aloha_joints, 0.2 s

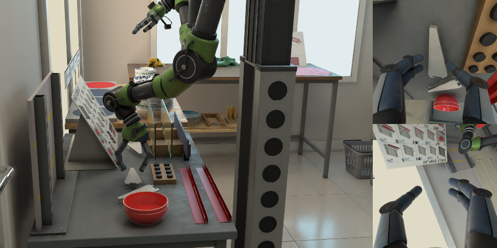R joints 87 -6 139 55 -107 -146, 274 -433 426, 64 55 -53, -46 83 31, 52, tips 0 -35 145, 12 34 147, -12 34 147. L joints -44 9 62 9 -109 38, 329 8 6, 11 24 -96, -98 20 -5, 44, tips 0 31 145, 12 -30 147, -12 -30 147. Torso joints 796. Base. Camera 395 1522 591, -15 -95 -28, -99 15 2
[-0.764, 0.156, 1.081, 0.158, -1.903, 0.660, 0.35, 0.000, 0.031, 0.145, 0.012, -0.030, 0.147, -0.012, -0.030, 0.147, 1.510, -0.100, 2.421, 0.958, -1.873, -2.552, 0.41, 0.000, -0.035, 0.145, 0.012, 0.034, 0.147, -0.012, 0.034, 0.147, 0.796, 0.000, 0.000, 0.000]

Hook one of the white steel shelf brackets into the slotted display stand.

[-0.762, 0.153, 1.083, 0.154, -1.904, 0.660, 0.36, 0.000, 0.032, 0.145, 0.012, -0.031, 0.147, -0.012, -0.031, 0.147, 1.510, -0.100, 2.421, 0.958, -1.873, -2.552, 0.41, 0.000, -0.035, 0.145, 0.012, 0.034, 0.147, -0.012, 0.034, 0.147, 0.796, 0.000, 0.000, 0.000]
